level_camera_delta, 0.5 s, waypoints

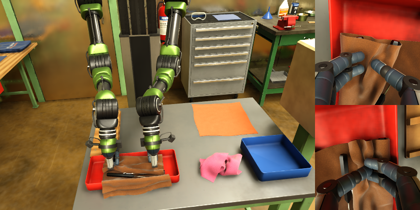R -196 679 640, 0 99 13, 0 -13 99, 0, tips 0 -1 139, 12 4 142, -12 4 143. L -42 678 645, -1 99 10, 13 10 -99, 10, tips 0 14 144, 12 -13 145, -12 -12 145. Base. Camera 1560, -2 54 84, 100 4 0

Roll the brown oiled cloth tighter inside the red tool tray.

R500500500500500500500t500510495i500490496m500490497 L500502505500500500494t500501501i500507501m500506501 B500500500
